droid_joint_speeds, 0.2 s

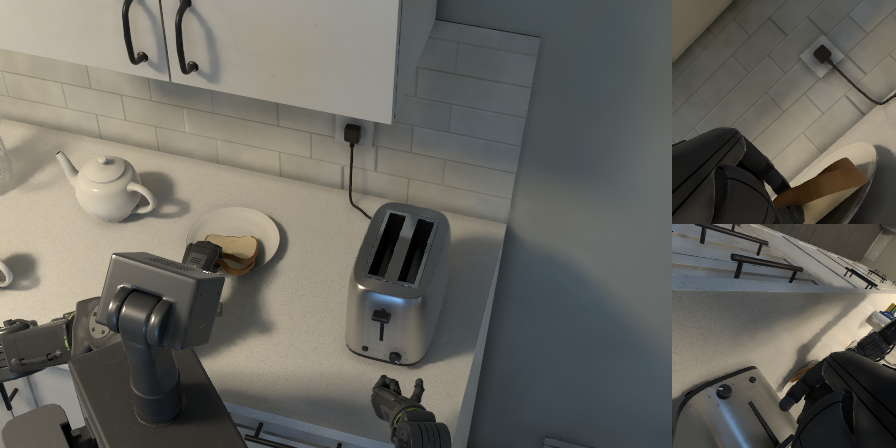R joints 50 36 -68 113 -107 36 61, 484 53 1054, 75 62 -23, -65 62 -43, 25, tips 12 13 105, 13 65 105, 6 37 62, -9 34 56, -18 33 50. L joints -47 36 27 121 -34 -44 86, 345 546 968, 46 45 -77, -55 -54 -64, 0, tips 13 -32 104, 14 -47 105, 5 -37 59, -8 -35 52, -18 -34 47. Torso joints 818. Camera -126 -798 2490, 34 62 -71, 88 -48 1

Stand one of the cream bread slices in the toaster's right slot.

[0.00, 0.00, 0.00, 0.00, 0.00, 0.00, 0.00, 0.69, 0.000, 0.000, 0.000, 0.000, 0.000, 0.000, 0.000, 0.000, 0.000, 0.000, 0.000, 0.000, 0.000, 0.000, 0.000, -0.30, 0.73, 0.47, 0.05, 1.47, -0.39, -0.39, 1.00, 0.000, 0.000, 0.000, 0.000, 0.000, 0.000, 0.000, 0.000, 0.000, 0.000, 0.000, 0.000, 0.000, 0.000, 0.000, -0.001]
